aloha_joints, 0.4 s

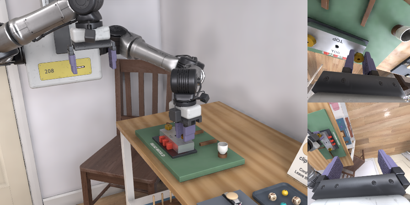R joints 100 2 -72 59 -90 111 -121, 592 24 325, 0 0 -100, 0 -100 0, 94. L joints 68 36 -60 77 69 -101 138, 625 278 81, 1 0 -100, 97 24 1, 24. Torso joints 324. Camera 1488 -138 527, -89 33 -33, 36 93 -5
[1.194, 0.636, -1.053, 1.348, 1.205, -1.761, 2.408, 0.26, 1.753, 0.039, -1.254, 1.036, -1.575, 1.940, -2.116, 1.00, 0.324]

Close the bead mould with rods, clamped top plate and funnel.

[1.189, 0.633, -1.054, 1.360, 1.205, -1.764, 2.422, 0.14, 1.752, 0.040, -1.254, 1.040, -1.574, 1.941, -2.114, 1.00, 0.324]
